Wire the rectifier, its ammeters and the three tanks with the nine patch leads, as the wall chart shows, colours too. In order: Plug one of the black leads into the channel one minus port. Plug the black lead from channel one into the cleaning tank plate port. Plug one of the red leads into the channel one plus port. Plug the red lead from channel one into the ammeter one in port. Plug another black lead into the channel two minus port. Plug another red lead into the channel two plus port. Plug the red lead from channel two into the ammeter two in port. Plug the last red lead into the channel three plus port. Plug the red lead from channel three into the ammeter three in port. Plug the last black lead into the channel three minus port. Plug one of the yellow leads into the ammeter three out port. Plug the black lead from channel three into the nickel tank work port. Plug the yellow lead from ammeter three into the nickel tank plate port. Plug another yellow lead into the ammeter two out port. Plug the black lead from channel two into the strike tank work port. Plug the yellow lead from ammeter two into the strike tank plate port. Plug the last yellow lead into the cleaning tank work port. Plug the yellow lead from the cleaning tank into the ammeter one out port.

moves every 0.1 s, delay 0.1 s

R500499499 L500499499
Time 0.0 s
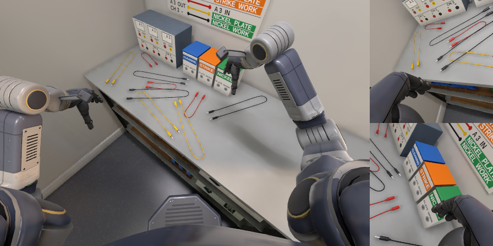C557 R543600361500600500494500600096t515488623i521606624m504606625r487607622l472604602e594595295 L417609330500600500506500400096t515512623i521394624m504394625r487393622l472396602e392610253 E496557

R500502499 L500502499
R500509499e500509500 L500509499e500509500
R500517499e500518500 L500517499e500518501
R500523499e499523499 L501523499e501523500
R501524499e499523498 L501524499e502523498
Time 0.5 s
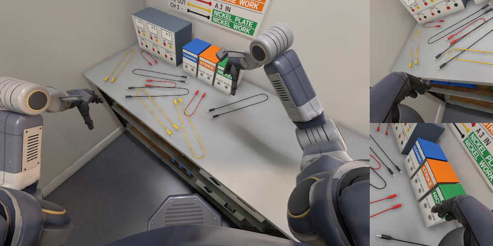C557 R543601361500600500494500600096t515488623i521606624m504606625r487607622l472604602e594594295 L417610330500600500506500400096t515512623i521394624m504394625r487393622l472396602e392609253 E496557

R501521499e500521499 L500521499e501521499
R500519499e500520500 L500519499e500520501
R500518499e500519501 L500517499e499519502
R500513499e500515503 L500512499e496515505
Re500507503 L501505499e496507504
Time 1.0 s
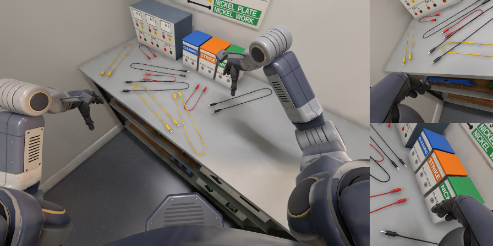C557 R543600361500600500494500600096t515488623i521606624m504606625r487607622l472604602e594595295 L417609330500600500506500400096t515512623i521394624m504394625r487393622l472396602e392610253 E496557

hold
hold
hold
hold
hold
B501504495
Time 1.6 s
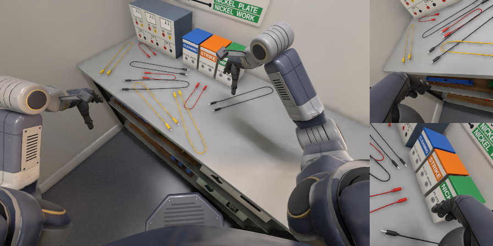C557 R543600361500600500494500600096t515488623i521606624m504606625r487607622l472604602e594595296 L417609330500600500506500400096t515512623i521394624m504394625r487393622l472396602e392610253 E496557

B503512488
B505520479
B506527471
B508534464
B510540458
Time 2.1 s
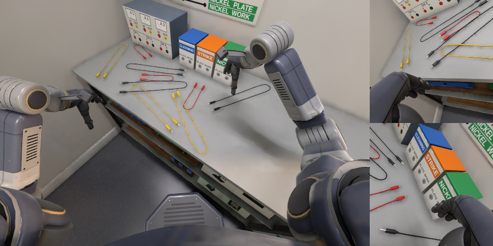C557 R543600361500600500494500600096t515488623i521606624m504606625r487607622l472604602e593595296 L417609330500600500506500400096t515512623i521394624m504394625r487393622l472396602e391610253 E496557

B512546451
B514551445
B515555440
B516559436
B517563433
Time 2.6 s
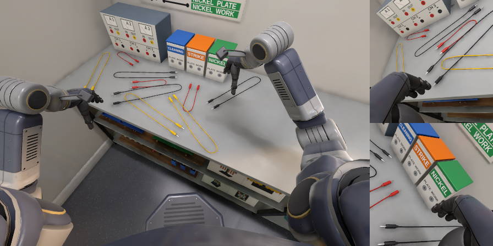C557 R543600362500600500494500600096t515488623i521606624m504606625r487607622l472604602e594595296 L417609330500600500506500400096t515512623i521394624m504394625r487393622l472396602e392610253 E496557

B519565430
B519566429
B519566428
B519566428
B518565430
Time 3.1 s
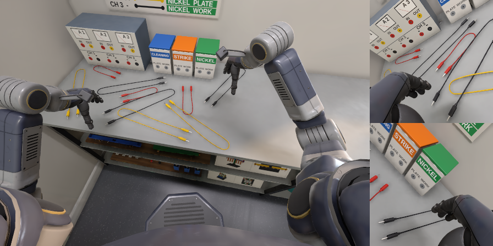C557 R543600362500600500494500600096t515488623i521606624m504606625r487607622l472604602e592595294 L417609330500600500506500400096t515512623i521394624m504394625r487393622l472396602e389610257 E496557

B517563432
L500499499 B517560435
B516557439
B514552444
B512547450
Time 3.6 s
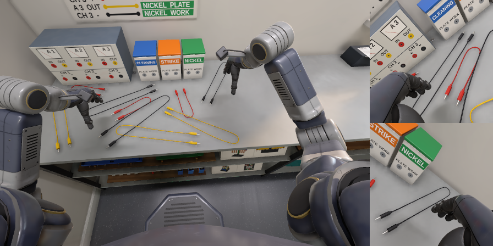C557 R543600361500600500494500600096t515488623i521606624m504606625r487607622l472604602e593595294 L417609330500600500506500400096t515512623i521394624m504394625r487393622l472396602e390610256 E496557

B511541456
B509535462
R502500499 B507528469
B505521477
B503513486
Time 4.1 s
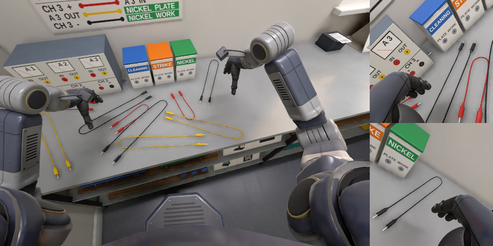C557 R543600361500600500494500600096t515488623i521606624m504606625r487607622l472604602e594595295 L417609330500600500506500400096t515512623i521394624m504394625r487393622l472396602e392610254 E496557

B501506494
hold
hold
hold
hold
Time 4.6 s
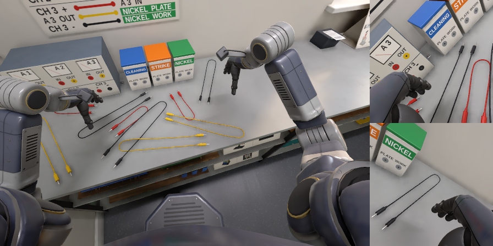C557 R543600361500600500494500600096t515488623i521606624m504606625r487607622l472604602e594595296 L417609330500600500506500400096t515512623i521394624m504394625r487393622l472396602e392610253 E496557

hold
E504488
E510469
E515455
E514458
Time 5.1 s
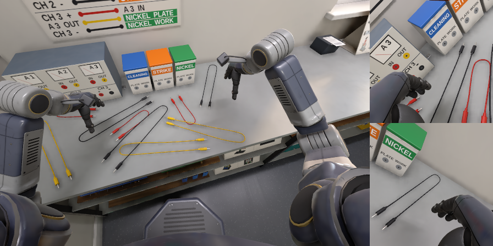C554 R545601360500600500495500600096t515488623i521606624m504606625r487607622l472604602e595596293 L418610331500600500505500400096t515512623i521394624m504394625r487393622l472396602e392611254 E497554

hold
hold
hold
hold
hold
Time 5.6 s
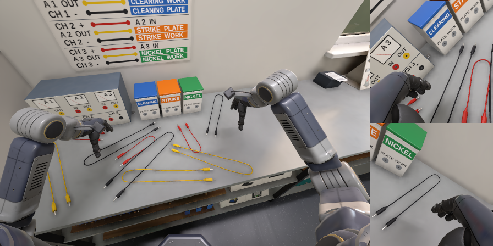C546 R551604356500600500500500600096t515488623i521606624m504606625r487607622l472604602e598599287 L423613333500600500500500400096t515512623i521394624m504394625r487393622l472396602e394614257 E500546

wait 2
Lm500501500
Li498500500m500515500r500508501l500501501
Li496500500m500547485r500538496l502520507
Li495500500m501556465r502563471l505552499
Lm502543453r502555450l507563472
Li498500500m502519463r502529451l505543452
Lr501506472
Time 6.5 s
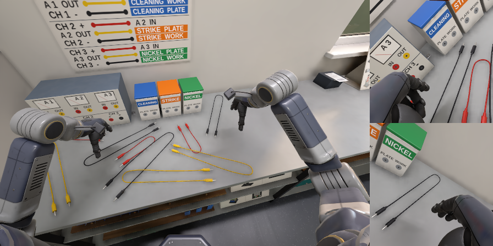C546 R551604356500600500500500600096t515488623i521606624m504606625r487607622l472604602e598599287 L423613333500600500500500400074t515512623i516395624m505451593r489454596l476446602e394614257 E500546

Ll500500481
Lr501499497
Rm500499500 Lr500500498l501500498
Ri498500500m500485500r500492501l500499501
Ri496500500m500453485r500462496l502480507 Lr500500499
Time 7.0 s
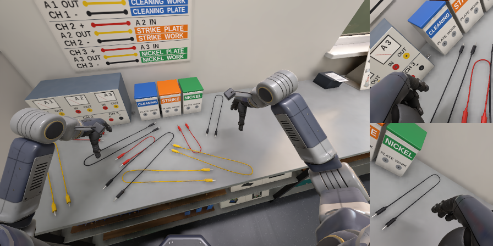C546 R551604356500600500500500600096t515488623i521606624m504606625r487607622l472604602e598599287 L423613333500600500500500400072t515512623i516395624m506457575r490460567l479461561e394614257 E500546

Ri495500500m501444465r502437471l505448499
Rm502456453r502445450l507437472
Ri498500500m502481463r502471451l505457452
Rr501494471
Rl500500481
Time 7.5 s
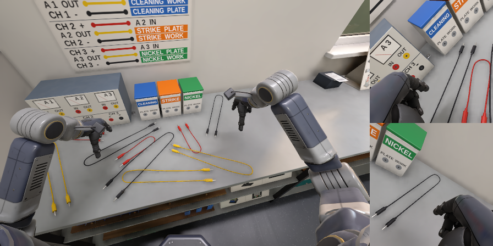C546 R551604356500600500500500600072t515488623i516604624m506544578r489540572l479538571e598599287 L423613333500600500500500400072t515512623i516395624m506457575r490460566l479461560e394614257 E500546

Rr501501497
Rm500500499l501500498 L501500500
Rr500501499 L504501502500497498500
L508503507501493496500
L514506513502490494500
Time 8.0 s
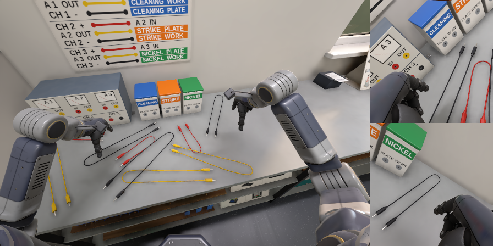C546 R551604356500600500500500600072t515488623i516605624m506544574r490540566l479539560e598599287 L425613334502600500503500400072t515512623i516395624m506457575r490460566l479461560e394614258 E500546

L520509518502486492500e510505512
L526511522503483490500e511505514
L530513523504481488500e515507514
L533513522505481487500e517509514
L536513521506482488500e519509513
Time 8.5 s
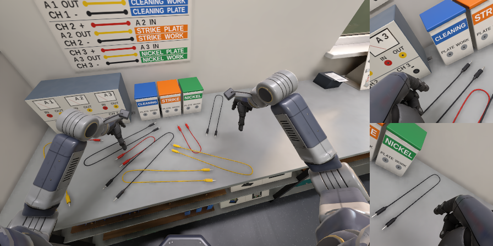C546 R551604356500600500500500600072t515488623i516605624m506544574r490540566l479539560e598599287 L439619346520598508533501406072t515512623i516394624m506457575r490460566l479461560e400617265 E500546

L536512519506483488500e519508512
L535511515506484488500e518507510
L531509511506487490500e515506508
L525506508505490492500e513505506
L519504504504493494500e509504504
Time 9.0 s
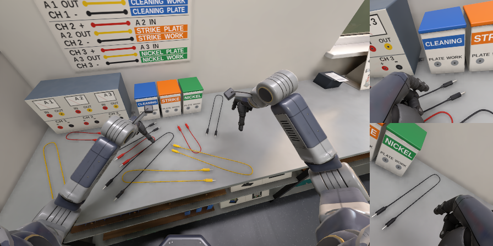C546 R551604356500600500500500600072t515488623i516605624m506544574r490540566l479539560e598599287 L458625355535590526559501419072t515512623i516394624m506457575r490460566l479461560e410621271 E500546

L511502502502497496500
L503500500501499498500
hold
hold
hold
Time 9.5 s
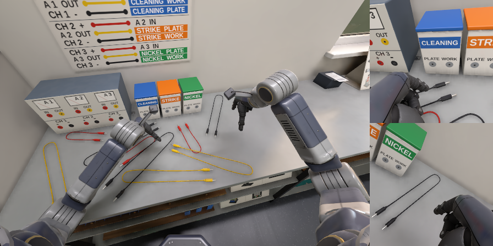C546 R551604356500600500500500600072t515488623i516605624m506544574r490540566l479539560e598599287 L462626357538587530563500422072t515512623i516394624m506457575r490460566l479461560e412623271 E500546

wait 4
L500499498
hold
hold
hold
R501500499
R503504499501500500500
R508510500502499501500e505507488
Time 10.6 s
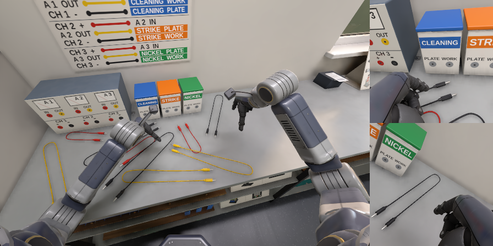C546 R552604356500600500500500600072t515488623i516605624m506544574r490540566l479539560e598599287 L462626356538587530563500422072t515512623i516394624m506457575r490460566l479461560e412623271 E500546

R514516500504499501500e509512479
R518521500506499502500e510517471
R519525498507498503500e509521464
R519525496509498504500e507523458
R517523495511498504500e503524454
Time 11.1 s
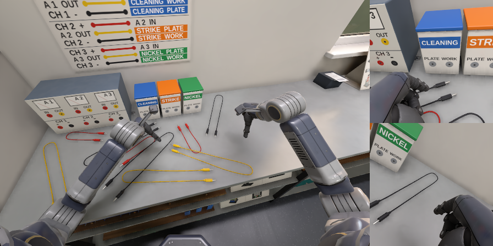C546 R560615356496599510498490599072t515488623i516605624m506544574r490540566l479539560e602606273 L462626356538587530563500422072t515512623i516394624m506457575r490460566l479461560e412623271 E500546

R515519494513498504500e497524454
R511513494514499505500e492523456
R508507494514500505500e488520461
R506501495514501504500e486517467
R504498496513501503500e486514474
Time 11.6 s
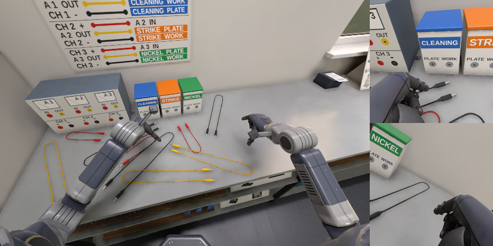C546 R567623355487593534498465594072t515488623i516605624m506544574r490540566l479539560e600619249 L462626356538587530563500422072t515512623i516394624m506457575r490460566l479461560e412623271 E500546

R503496497510501502500e488510481
R502496498507501501500e491506488
R500497498
R500499499501500501500
hold
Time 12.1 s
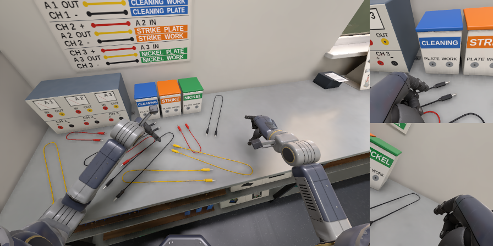C546 R568621354485587547500452588072t515488623i516605624m506544574r490540566l479539560e594624239 L462626357538587530563500422072t515512623i516394624m506457575r490460566l479461560e412623271 E500546

R500500499500500500500
hold
L498501502t500493502i500507502
L495505509t500488501i500511501
L491509517t500489501i500511501
L488512526t500490499i499512495
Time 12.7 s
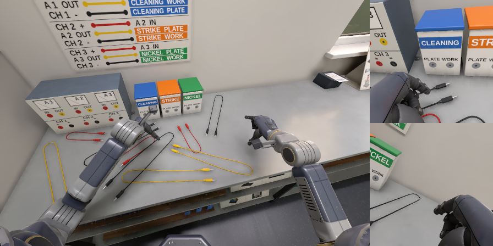C546 R568621354485587547500452588072t515488623i516605624m506544574r490540566l479539560e594624239 L460628360538588530563500422058t515504625i516404626m506457575r490460566l479461560e412623272 E500546

L487514528501499500500t500491495i500512488
L488517523t500489489i501514483e498496505
L491517516t500488484i501511487
L494514510t501490486i501510493
L497509505t501489492i501510499
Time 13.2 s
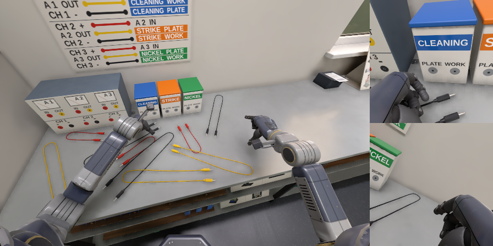C546 R568621354485587547500452588072t515488623i516605624m506544574r490540566l479539560e594624239 L455637372538587531563500423031t516487612i516423608m506457575r490460566l479461560e412621274 E500546

L498504501t501490497i501505500
Lt500495499i500505500
hold
Li500502500
Lt500499500
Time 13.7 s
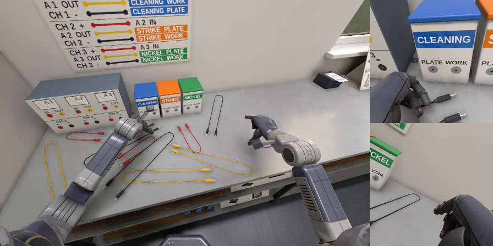C546 R568621354485587547500452588072t515488623i516605624m506544574r490540566l479539560e594624239 L454639373538587531563500423017t516477606i517432608m506457575r490460566l479461560e412621273 E500546

Lt501497500
L501500500t501496500i501505500
L505503502t501495500
L508506505
L510510507t500497500
L510512508500501500500t500498500
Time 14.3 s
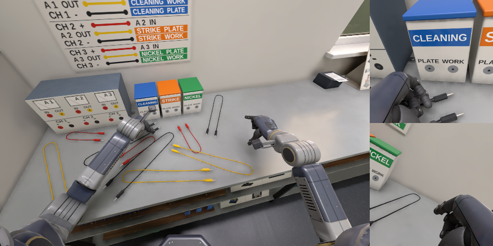C546 R568621354485587547500452588072t515488623i516605624m506544574r490540566l479539560e594624239 L457641375538587531563500423010t517472606i518437608m506457575r490460566l479461560e414621275 E500546

L509511506t500498500
L506509503t500499499i500504498m500500499r500500499l500500499
L503507501t500499500i499500500r499500500
L501505500i500499500r499500500
L500503500r500500501
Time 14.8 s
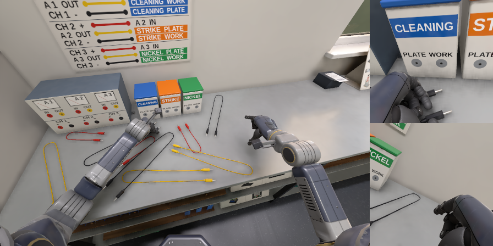C546 R568621354485587547501452588072t515488623i516605624m506544574r490540566l479539560e594624239 L460646378538587531563500422006t517469606i518439607m506457574r490460566l479461559e416622276 E500546

L500502499i500499500
Lm500500501
hold
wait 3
L499500500
L499501500
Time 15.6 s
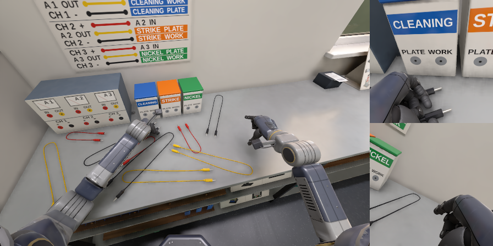C546 R568621354485587547501452588072t515488623i516605624m506544574r490540566l479539560e594624239 L460647378538587531563500422007t517469607i518437608m506457575r490460567l479461559e416622276 E500546

L500502499
L500502499
L500502499
L500502499
L499502499e497498502
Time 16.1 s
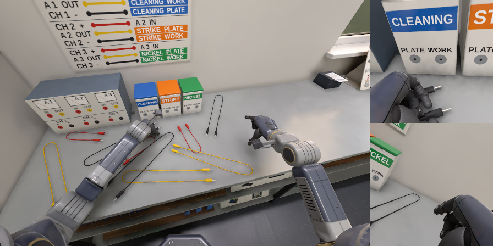C546 R568621354485587547500452588072t515488623i516605624m506544574r490540566l479539560e594624239 L460649378538587531563500422007t517469607i518437608m506457575r490460567l479461559e416622276 E500546

L499501499
L499502499
L500503499
L500504499
L500500499
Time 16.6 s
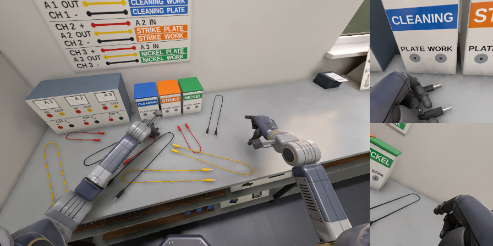C546 R568621354485587547500452588072t515488623i516605624m506544574r490540566l479539560e594624240 L460649378538587531563500422007t518469606i518437608m506457575r490460567l479461559e415622276 E500546

hold
Lt499501500
hold
Lt499501501
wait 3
L500502500
hold
hold
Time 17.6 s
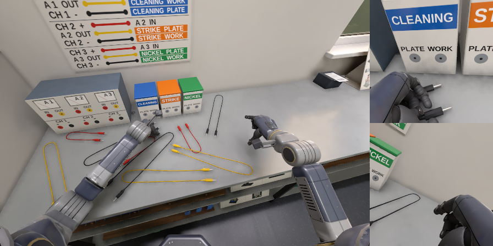C546 R568621354485587547500452588072t515488623i516605624m506544574r490540566l479539560e594624240 L460649378538587531563500422007t517469606i518437608m506457575r490460567l479461559e415622276 E500546

hold
Lt500496500i500505500
Lt500495500
hold
Li501505500
Lt500502500i500501500r500500499
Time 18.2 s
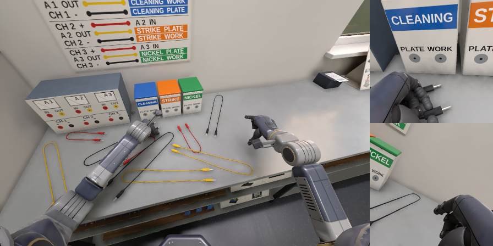C546 R568621354485587547501452588072t515488623i516605624m506544574r490540566l479539560e594624240 L460649378538587531563500422001t518465606i518441608m506457575r490460567l479461559e415622276 E500546

Lt500500499i501503499m500500498r500500498l500500499
Lt500497497i501504497m500500497r500500497l501500497
Lm500500497r500500497
Lt500494498i500505498m500500497r500500497
Lt500495499m500500497r500500497l501500497
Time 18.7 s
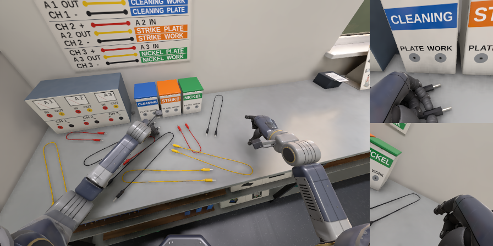C546 R568621354485587547500452588072t515488623i516605624m506544574r490540566l479539560e594624239 L460649378538587531563500422000t518465605i519443606m506457572r490460563l479461557e416622276 E500546

Lm500500497r500500497
Lm500500497r500500497
L499501499499500500500i501505498m500500497r500500497l500500498
hold
Lm500500497r500499498l500499498
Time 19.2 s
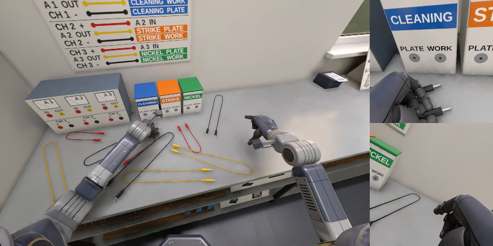C546 R568621354485587547501452588072t515488623i516605624m506544574r490540566l479539560e594624240 L460649378538588530563500422000t518465605i519443607m506457567r491461559l479461553e415622276 E500546

L500498499500500500500
L500493499
L500486500i501504498m500499498r499499499l500499499
L499481499t500498499i500502499
L495478496m500499500r499498500l500499500
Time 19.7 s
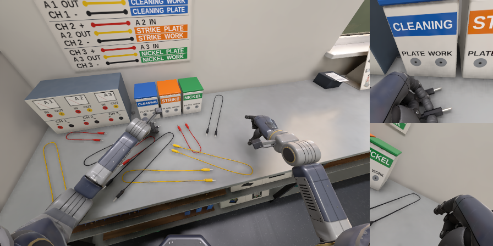C546 R568621354485587547500452588072t515488623i516605624m506544574r490540566l479539560e594624239 L460644378538588530563500422000t518465606i519443607m506456563r490459557l479459551e415620278 E500546

L486478491500499500500m500500502l500500502
L477482485499498500500r500499502e488499489
L468489480499497499500m500500502e487503480
L461494476499496499500t501498499e489508473
L456495473498494499500m500500501e491510470
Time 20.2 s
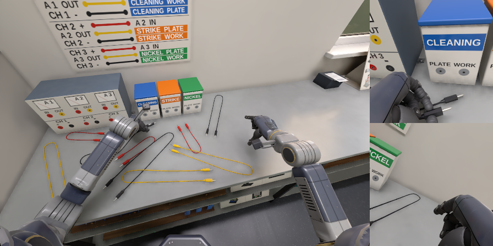C546 R568621354485587547500452588072t515488623i516605624m506544574r490540566l479539560e594624239 L448637371537588531566499425001t518465606i518443607m506456566r490458559l478459553e411621273 E500546

L452495473498491499500t501497499e494508471
L451495474497489498500i500503499r500500499e496507473
L451496474497488497500t500496498i500504498m500500499r500500498l500500499e497505477
L450497475496485497500t500495498i501505498m500499498r500499498l500499498e497504481
L449498477496483496500r500499498e497501486
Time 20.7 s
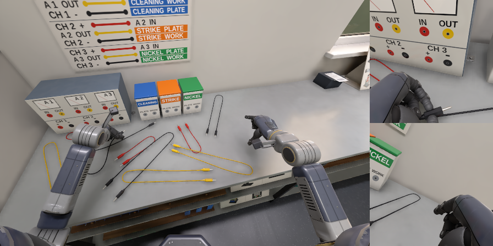C546 R568621354485587547500452588072t515488623i516605624m506544574r490540566l479539560e594624240 L421634357534588534579493439001t518465606i518443607m506456566r490458558l478459553e408625257 E500546

L449499479496481495500m500499498e497500490
L448500481496479495500t501497499i501503499e495498494
L447500484496478495500t501496498i501504498r500500499e492495498
L446501488497477494500t500498499i500502499e490493503
L445503493498476493500m500501501r500500501l501501501e488491507
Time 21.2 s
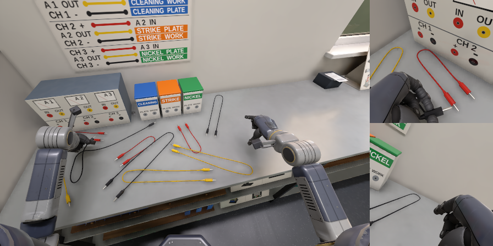C546 R568621354485587547500452588072t515488623i516605624m506544574r490540566l479539560e594624240 L389634346528587541596479479001t518465606i519443608m506455563r490457556l478458551e404624252 E500546

L448505499498477493500m500501502r500501502l501501502e487488512
L452505508498478494500e486485518
L459506516499481495500t501497499i501503498e487483523
L469506522500484496500t501496498i501504498r500499499l500499499e489482526
L478504524501487497500t501495498m500500499
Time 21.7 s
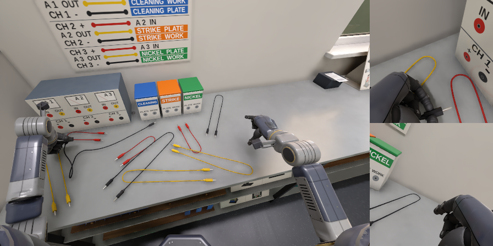C546 R568621354485587547500452588072t515488623i516605624m506544574r490540566l479539560e594624240 L366637351522585548594468515001t518465606i519443607m507456565r490458558l479459553e398618259 E500546

L487502524501490498500i501505498m500499498r500499498
L493501521501494499500t501494498l500500499
L496501515i501506497
L497500509t500495498i500505497
L499499504500500500500t500497499i500503498
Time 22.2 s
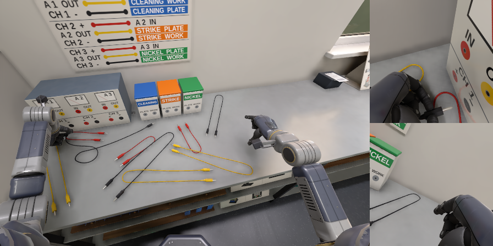C546 R568621354485587547500452588072t515488623i516605624m506544574r490540566l479539560e594624239 L359639362518584551590465526001t518465606i519443608m507455563r490457556l478459551e396610271 E500546

Lt500498499i500503499m500501501r500500501l501500501
L501499499m500501502r500501502
Lm500501503l501501502
hold
hold
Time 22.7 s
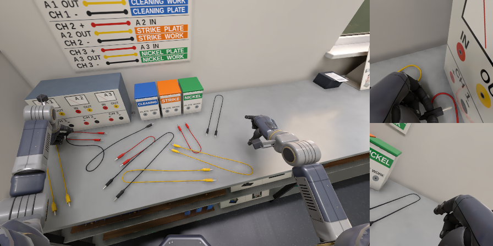C546 R568621354485587547500452588072t515488623i516605624m506544574r490540566l479539560e594624239 L359639363518584551590464526001t518465606i518443608m507456565r490458558l479459553e396609272 E500546

L500499502500501500500
L500499505
L500499506500502500500
L500499506500502500500
L500499505500501500500
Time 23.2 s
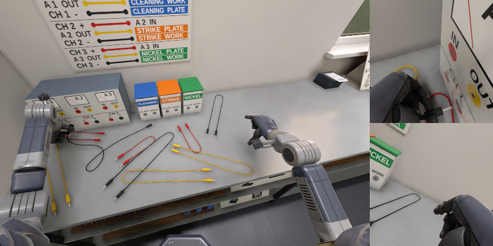C546 R568621354485587547500452588072t515488623i516605624m506544574r490540566l479539560e594624239 L359639366520584550590464524001t518465606i518443608m507456566r490458559l479460553e396608273 E500546

L500499503
L499499502
L499499502
L500499502
L500499502
